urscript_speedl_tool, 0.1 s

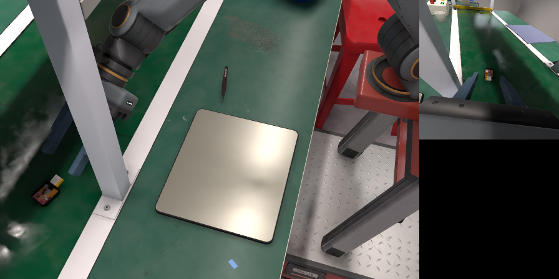R -271 661 462, -51 58 -63, -78 0 63, 65. Camera 716, 0 80 61, 100 0 0

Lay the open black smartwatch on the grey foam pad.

speedl(in_tool([0.047, 0.028, 0.063, 0.43, 0.02, -0.35]), a=5)
rq_move(126)
